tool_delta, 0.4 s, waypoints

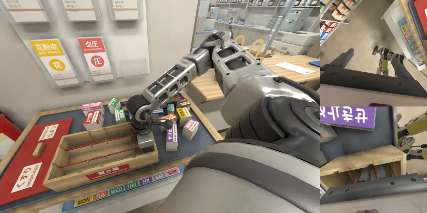R -55 425 246, 1 100 0, 28 0 -96, 14. L -422 270 -163, 0 100 0, 56 0 83, 110. Base. Head -46 41. Camera 466, 0 65 76, 100 0 0

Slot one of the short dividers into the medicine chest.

R501499475500500500500 L500500500
